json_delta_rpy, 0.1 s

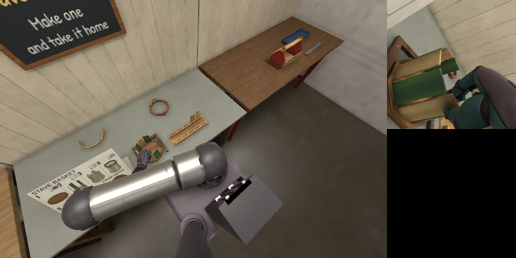R 392 166 120, 16 -53 -83, 94 -16 28, 0, tips 15 42 121, 21 56 126, 6 57 126, -10 40 66, -22 39 59. Base. Camera -8 118 1033, 37 -29 -88, -61 -79 0

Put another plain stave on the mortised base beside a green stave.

{"arm": {"position": {"x": 0.1, "y": 0.0, "z": -3.0}, "grip": 0.01}}
